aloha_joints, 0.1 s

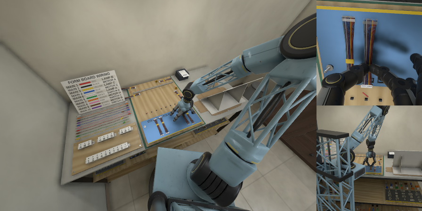R joints 36 38 51 134 -59 35 -57, 518 58 60, 1 -1 -100, -49 87 -2, 0, tips 0 -12 176, 30 95 176, 0 8 178, -30 97 176. Torso joints 487. Base. Head 7 54. Camera 13 212 827, 59 7 -81, 12 -99 0
[0.622, 0.655, 0.887, 2.333, -1.027, 0.604, -1.000, 0.00, 0.000, -0.012, 0.176, 0.030, 0.095, 0.176, 0.000, 0.008, 0.178, -0.030, 0.097, 0.176, 0.487, 0.000, 0.000, 0.000, 0.118, 0.938]

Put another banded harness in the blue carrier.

[0.618, 0.663, 0.883, 2.330, -1.026, 0.610, -1.002, 0.00, 0.000, 0.000, 0.171, 0.030, 0.095, 0.176, 0.000, -0.009, 0.170, -0.030, 0.097, 0.176, 0.487, 0.000, 0.000, 0.000, 0.117, 0.937]
